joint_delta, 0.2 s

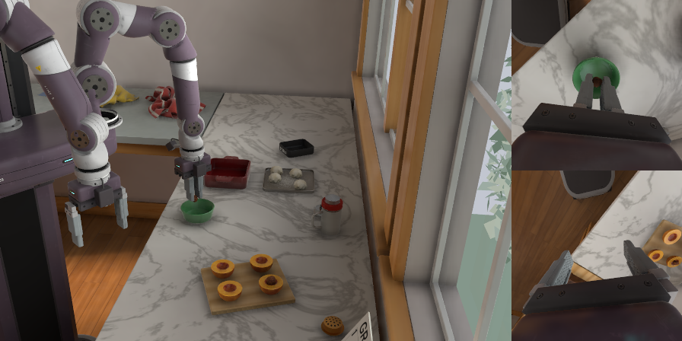R joints -36 28 18 109 0 25 36, 349 22 220, 0 0 -100, 0 100 0, 94. L joints 70 12 78 85 -1 4 -73, 148 425 76, 0 1 -100, 9 100 1, 18. Torso joints 784. Base. Camera 1293 -438 854, -64 63 -44, 69 72 1

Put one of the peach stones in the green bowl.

R500512480512499496501500 L498544531436494487508496 B500500500
